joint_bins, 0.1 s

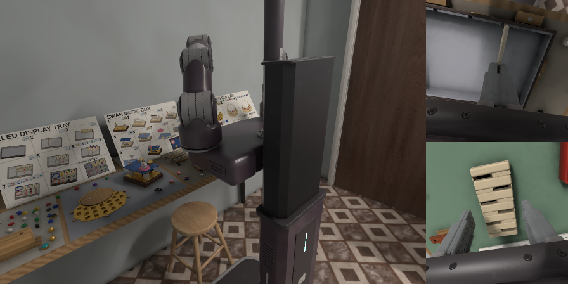R joints 50 52 16 75 0 35 -47, 365 -555 57, 0 0 -100, 6 100 0, 70. L joints -40 38 21 105 5 18 35, 324 -43 59, -5 0 -100, -1 100 1, 3. Torso joints 786. Base. Camera -462 536 497, 74 -56 -36, -62 -78 -7

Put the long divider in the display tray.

128 128 128 128 128 128 128 190 127 129 129 127 128 126 129 0 128 128 128 128
